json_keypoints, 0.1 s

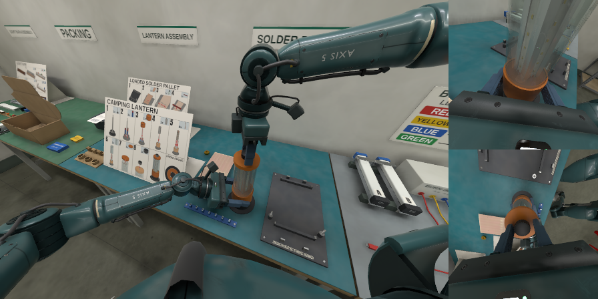R 392 -128 1013, 0 0 -100, -99 16 1, 40. L 394 -133 832, -10 -94 -32, -99 11 -1, 70. Base. Camera 113 -15 1278, 75 -14 -64, -18 -98 0
{"right": {"points": [392.2, -128.3, 1132.7, 421.3, -132.5, 1012.6, 362.0, -123.1, 1012.9]}, "left": {"points": [405.6, -19.8, 870.3, 349.0, -127.9, 831.3, 438.4, -137.5, 831.9]}, "base": [0.0, 0.0, 0.000]}

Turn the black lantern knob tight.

{"right": {"points": [393.3, -127.9, 1132.8, 422.6, -131.4, 1012.5, 362.4, -123.2, 1013.0]}, "left": {"points": [405.6, -19.8, 870.2, 354.1, -128.5, 831.3, 433.7, -137.0, 831.9]}, "base": [0.1, 0.1, 0.000]}
